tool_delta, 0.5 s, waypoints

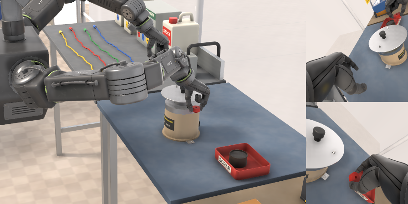R 153 679 1460, 1 100 1, 93 -1 38, 10, tips 13 23 104, 13 55 105, 5 36 54, -8 33 49, -18 33 45. L 35 621 1750, 0 100 0, -99 0 13, 25, tips 13 -13 104, 13 -65 105, 6 -36 62, -9 -34 55, -18 -33 50. Base. Camera 836, 1 41 91, 100 -2 0

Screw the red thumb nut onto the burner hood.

R581515466500500500490t502515495i502486496m500501499r500501498l500501498 L499500500500500500499t500499500i500501500m500500500r500500500l500499500 B500500500
